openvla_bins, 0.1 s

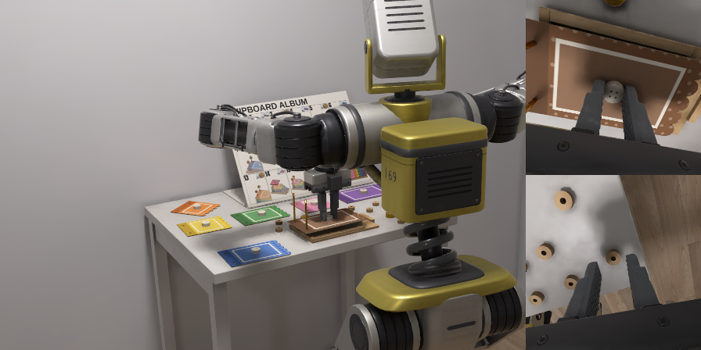R 455 58 1864, 5 96 29, 95 -14 29, 29. L 167 101 1779, 5 96 28, 90 -17 41, 20. Base. Camera 653, -5 -96 -29

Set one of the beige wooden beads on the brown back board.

128 134 129 128 128 128 66 133 127 130 128 128 128 1 128 128 128
